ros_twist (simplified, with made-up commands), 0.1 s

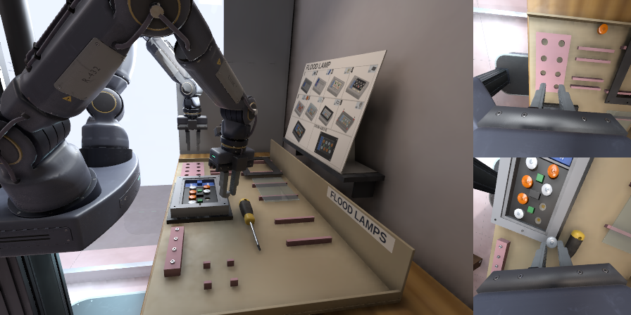R 442 -87 84, -10 5 -99, 89 44 -7, 21. L 345 253 120, -1 0 -100, 100 0 -1, 25. Base. Camera 369 -672 365, 15 94 -30, 99 -15 2

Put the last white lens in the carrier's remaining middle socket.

right_twist: {linear: {x: -0.109, y: 0.142, z: -0.012}, angular: {x: 0.23, y: 0.08, z: 1.40}}
right_gripper: {position: 0.018}
left_twist: {linear: {x: 0.000, y: 0.000, z: 0.000}, angular: {x: 0.00, y: 0.00, z: 0.00}}
left_gripper: {position: 0.025}
cmd_vel: {linear: {x: 0.000, y: 0.000}, angular: {z: 0.00}}
